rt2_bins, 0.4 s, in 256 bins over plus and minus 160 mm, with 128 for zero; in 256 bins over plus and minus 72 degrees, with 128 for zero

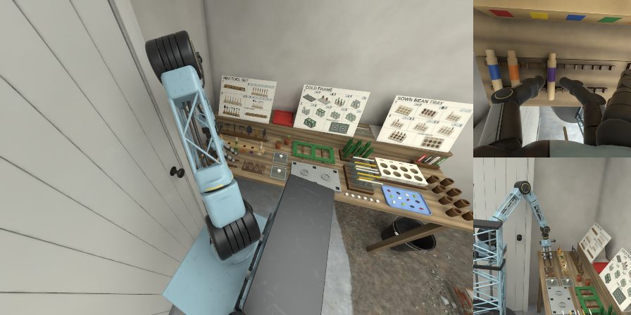R 428 -470 51, 0 -14 -99, -98 -18 3, 27, tips 0 -26 176, 30 124 158, 0 24 178, -30 124 157. Base. Head -63 49. Camera -25 134 872, 30 -59 -75, -89 -45 0

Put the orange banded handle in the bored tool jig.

0 131 127 129 129 128 128 217 128 130 128 128 128 128 128 125 128 128 129 127 128 128 128 128 128
